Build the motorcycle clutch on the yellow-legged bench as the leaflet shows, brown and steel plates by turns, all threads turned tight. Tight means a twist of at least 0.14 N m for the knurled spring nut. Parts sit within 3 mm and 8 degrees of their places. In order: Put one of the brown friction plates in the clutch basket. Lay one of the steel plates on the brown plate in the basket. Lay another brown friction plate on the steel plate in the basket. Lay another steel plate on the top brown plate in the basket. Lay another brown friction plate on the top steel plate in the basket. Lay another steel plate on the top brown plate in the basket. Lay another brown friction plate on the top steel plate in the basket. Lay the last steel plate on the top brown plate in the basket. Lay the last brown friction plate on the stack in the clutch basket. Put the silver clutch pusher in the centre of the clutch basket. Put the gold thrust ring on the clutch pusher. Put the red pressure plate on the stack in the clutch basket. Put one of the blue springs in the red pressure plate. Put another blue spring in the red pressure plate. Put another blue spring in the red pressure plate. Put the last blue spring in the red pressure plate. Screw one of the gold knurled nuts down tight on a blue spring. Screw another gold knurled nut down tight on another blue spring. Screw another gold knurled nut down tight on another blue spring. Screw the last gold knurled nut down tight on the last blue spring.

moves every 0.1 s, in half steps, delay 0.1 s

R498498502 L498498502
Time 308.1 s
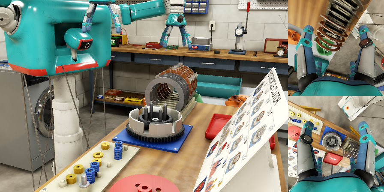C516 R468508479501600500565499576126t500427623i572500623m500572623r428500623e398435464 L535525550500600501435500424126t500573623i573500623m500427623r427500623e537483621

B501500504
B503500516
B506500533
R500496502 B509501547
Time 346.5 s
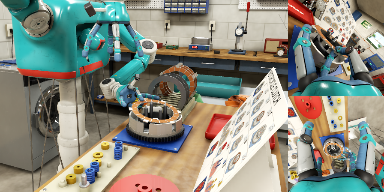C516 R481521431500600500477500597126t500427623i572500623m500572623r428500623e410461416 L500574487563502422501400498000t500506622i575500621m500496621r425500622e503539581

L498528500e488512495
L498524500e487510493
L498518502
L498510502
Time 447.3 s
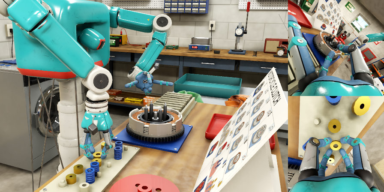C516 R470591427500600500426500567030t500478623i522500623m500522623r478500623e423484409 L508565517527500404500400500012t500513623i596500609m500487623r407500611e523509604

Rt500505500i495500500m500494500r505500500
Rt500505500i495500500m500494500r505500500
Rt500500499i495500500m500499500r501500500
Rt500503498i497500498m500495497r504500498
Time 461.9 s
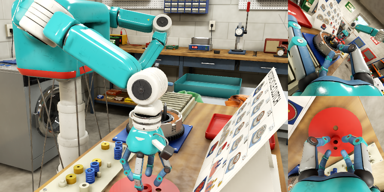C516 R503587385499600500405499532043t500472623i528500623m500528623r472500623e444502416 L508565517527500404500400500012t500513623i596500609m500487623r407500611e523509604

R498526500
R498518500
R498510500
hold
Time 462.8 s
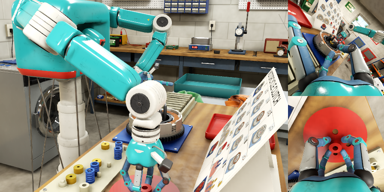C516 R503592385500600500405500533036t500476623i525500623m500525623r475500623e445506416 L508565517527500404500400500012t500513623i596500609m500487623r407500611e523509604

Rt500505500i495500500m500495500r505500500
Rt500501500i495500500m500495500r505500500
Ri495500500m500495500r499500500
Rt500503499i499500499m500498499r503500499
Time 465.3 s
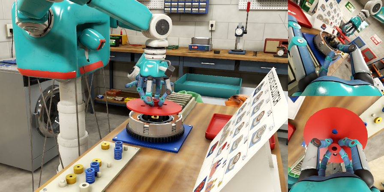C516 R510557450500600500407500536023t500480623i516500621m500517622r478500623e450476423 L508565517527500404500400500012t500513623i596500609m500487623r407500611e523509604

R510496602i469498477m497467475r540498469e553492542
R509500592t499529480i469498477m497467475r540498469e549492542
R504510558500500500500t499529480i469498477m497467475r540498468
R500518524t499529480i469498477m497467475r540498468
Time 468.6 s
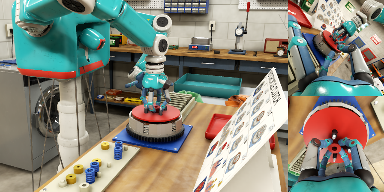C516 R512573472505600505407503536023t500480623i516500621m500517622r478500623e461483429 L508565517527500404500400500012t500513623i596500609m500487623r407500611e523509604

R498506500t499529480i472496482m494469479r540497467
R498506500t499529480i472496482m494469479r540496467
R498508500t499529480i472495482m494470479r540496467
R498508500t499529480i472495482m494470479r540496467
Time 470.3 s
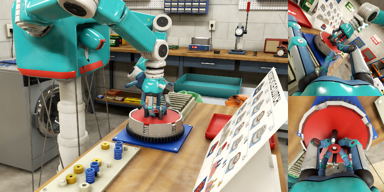C516 R512576472505600505407503536023t500480623i516500621m500517622r478500623e461485429 L508565517527500404500400500012t500513623i596500609m500487623r407500611e523509604

Rt499529480i474494484m492471480r541496466
R498498500500502500500t499516492i486498494m498484492r525498487
R498500500500504500500t500499500i499500500m500499500r501500500
R498502500500504500500t500499500i501500500m500501500r499500500
Rt500498500i502500500m500502500r498500500
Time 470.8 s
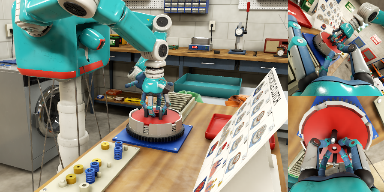C516 R512576472505600504408503538027t500478623i517500622m500518622r476500624e462485429 L508565517527500404500400500012t500513623i596500609m500487623r407500611e523509604

Rt500497500i504500500m500503500r498500500
R498500500t500495499i509500500m500508500r495500499
R498488500t500494500i511500501m500510501r495500499
R498466500498500502500t500495500i512500501m500511501
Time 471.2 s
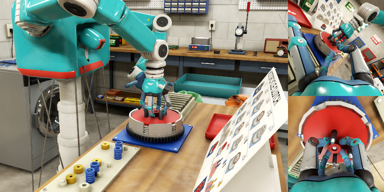C516 R511576472504600505408502539038t500473623i524500622m500524622r472500623e461484429 L508565517527500404500400500012t500513623i596500609m500487623r407500611e523509604

R498442502496500502500t500499500i506500501m500505501r499500500
R498424502494500504500i501500501
R491424489494504506500t500504500i496500500m500496500r504500500
R473442466496508504500i496500500m500495500
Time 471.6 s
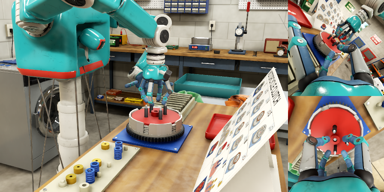C516 R511562471501600501408501540043t500472623i529500623m500529623r472500623e459477429 L508565517527500404500400500012t500513623i596500609m500487623r407500611e523509604

R456468445498514502500t500504500i495500500m500495500r504500500
R444496428498518502500i497500499m500496499r503500499
R440512420500520502500t500511496i483500494m500484493r516500494e431496457
R438516418500522500500t500503499i495500498m500495498r505500498
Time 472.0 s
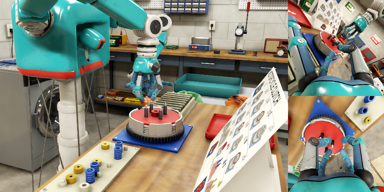C516 R500559456500600500414500551029t500478622i522500622m500521621r478500621e445474420 L508565517527500404500400500012t500513623i596500609m500487623r407500611e523509604

R438520420500522500500t500510496i485500494m500485494r515500494
R440532422500522500500t500495503i507500504m500507504r494500504
R449546434500520500500i507500504r493500504
R460560447500514500500t500493503
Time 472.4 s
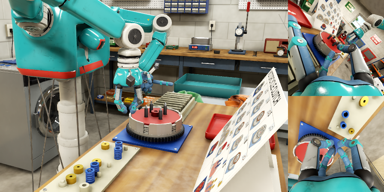C516 R488567439500600500423500564025t500479622i519500622m500518622r482500622e430477413 L508565517527500404500400500012t500513623i596500609m500487623r407500611e523509604

R473558464498508500500
R485542481498504500500i502500500
R492524495
R496508498
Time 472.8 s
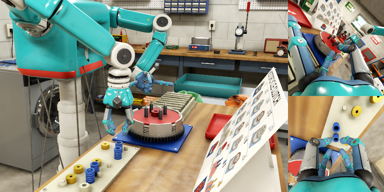C516 R484577434500600500426500567033t500477623i523500623m500523623r477500623e429481411 L508565517527500404500400500012t500513623i596500609m500487623r407500611e523509604

R498500500
hold
hold
R500512502
R500528502e520510504
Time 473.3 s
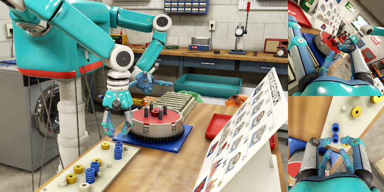C516 R484579434500600500426500567033t500477623i523500623m500523623r477500623e430482411 L508565517527500404500400500012t500513623i596500609m500487623r407500611e523509604

R498534502
R500530502
R498526500
R498520500
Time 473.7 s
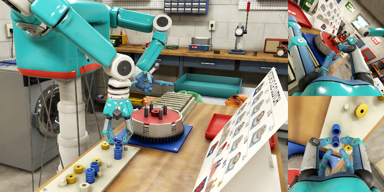C516 R484585434500600500426500567033t500477623i523500623m500523623r477500623e433485412 L508565517527500404500400500012t500513623i596500609m500487623r407500611e523509604

R498510500
hold
hold
Rt500504500i496500500m500496500r504500500
Rt500505500i495500500m500495500r505500500
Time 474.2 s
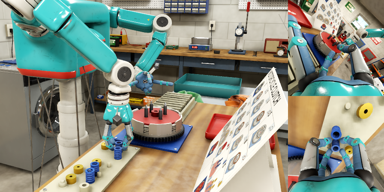C516 R484588434500600500426500567033t500477623i523500623m500523623r477500623e434486412 L508565517527500404500400500012t500513623i596500609m500487623r407500611e523509604

Rt500505500m500495500r505500500
Rt500505500i495500500m500494500r505500500
Rt500505500i495500500m500495500r505500500
Rt500503500i497500500m500498500r503500500
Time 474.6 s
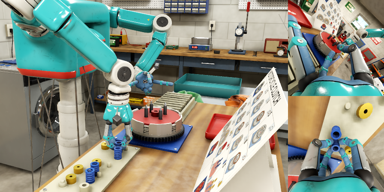C516 R484588434500600500426500567021t500483623i518500623m500517624r483500623e434486412 L508565517527500404500400500012t500513623i596500609m500487623r407500611e523509604

Rt500504498i495500498m500493497r506500497
Rt500507495i490500494m500488493r512500493
R498494500t500510494i487500492m500485491r515500491
R498478500r514500493
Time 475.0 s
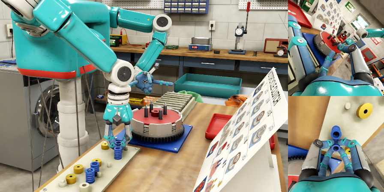C516 R484588434500600500426500567017t500484623i515500622m500515623r485500623e434486412 L508565517527500404500400500012t500513623i596500609m500487623r407500611e523509604

R500454502i488500494m500487493
R500428502500498500500r513500494
R500408502500496500500
R507400510500490500500t500507497i492500496m500490495r510500495
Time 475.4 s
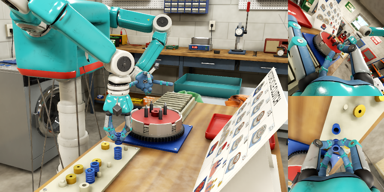C516 R484576434500600500425501567017t500485622i515500622m500515622r485500622e428479411 L508565517527500404500400500012t500513623i596500609m500487623r407500611e523509604

R518406523500484500500i491500496e493462509
R535428543500482502500i492500496e527470516
R553452560500480502500e560484524
R561474570500480500500e574492529
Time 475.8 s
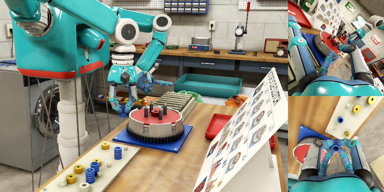C516 R490558441500600499418500557017t500484623i515500622m500515622r485500623e432473415 L508565517527500404500400500012t500513623i596500609m500487623r407500611e523509604

R566486573500482500500e583498536
R564492575502484500500e583500542
R564492577502484500500
R566492575500484498500
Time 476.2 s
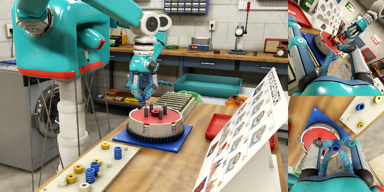C516 R504556457500600500411500546017t500484623i515500622m500515622r485500623e450473424 L508565517527500404500400500012t500513623i596500609m500487623r407500611e523509604

R564494573500484498500
R557500568500490500500
R546510555500494500500
R527516534
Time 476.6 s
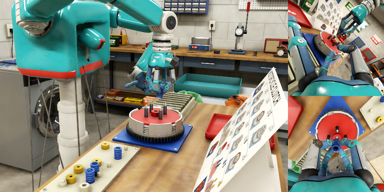C516 R518556473499600500407499537017t500484623i515500622m500515622r485500623e464476435 L508565517527500404500400500012t500513623i596500609m500487623r407500611e523509604

R509518513
R500512502
R498504500
R498500500
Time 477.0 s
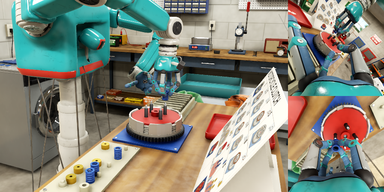C516 R520560476500600500407500536017t500484623i515500622m500515622r485500623e466478436 L508565517527500404500400500012t500513623i596500609m500487623r407500611e523509604

hold
hold
hold
hold
R498500500
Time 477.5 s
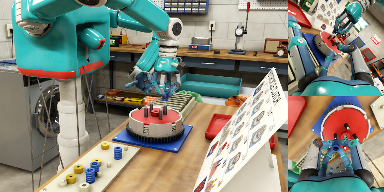C516 R520560476500600500407500536017t500484623i515500622m500515622r485500623e466478436 L508565517527500404500400500012t500513623i596500609m500487623r407500611e523509604

R500504500
R500508502i492499497m500491496r510499495
R500508502
R498508500
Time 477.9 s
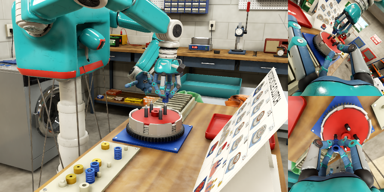C516 R521562476500600500407500536017t500485623i515500622m500515622r485500622e467479436 L508565517527500404500400500012t500513623i596500609m500487623r407500611e523509604

R498508500
R498508502
R498508502
R496510500
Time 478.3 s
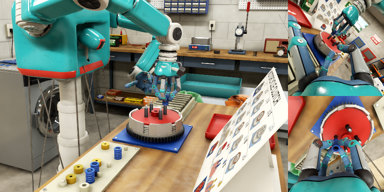C516 R521564476500600500407500536017t500485623i515500622m500515622r485500622e467480436 L508565517527500404500400500012t500513623i596500609m500487623r407500611e523509604

R496510498
R498508500
R500508500
R498508500t500508496i491499496m501490495r510499495
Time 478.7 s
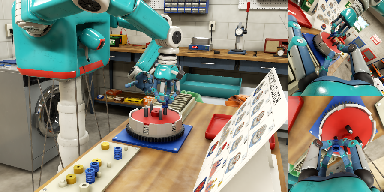C516 R520567476500600500407500536017t500485623i515500622m500515622r485500622e468482437 L508565517527500404500400500012t500513623i596500609m500487623r407500611e523509604

R498508500i491499496m501489495r511499495
R498508500
R498508500i490499495m501489495r512499494
R498508500
